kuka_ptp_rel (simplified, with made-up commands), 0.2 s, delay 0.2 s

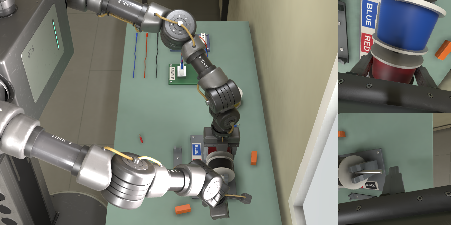R joints 77 10 -121 57 -31 11 -48, 645 -71 74, 16 39 -91, 28 -90 -33, 0. L joints 77 2 -120 49 -59 9 65, 606 122 62, 0 0 -100, 98 21 0, 76. Torso joints 855. Base. Camera 657 -881 1358, -14 66 -74, 98 21 0

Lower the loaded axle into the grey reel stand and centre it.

R: PTP_REL {A1 -0.03, A2 -0.08, A3 -0.02, A4 -0.18, A5 -0.01, A6 0.11, A7 -0.02}
L: PTP_REL {A1 -0.04, A2 -0.04, A3 -0.03, A4 -0.13, A5 0.01, A6 0.07, A7 -0.06}
L: GRIP(99.2)
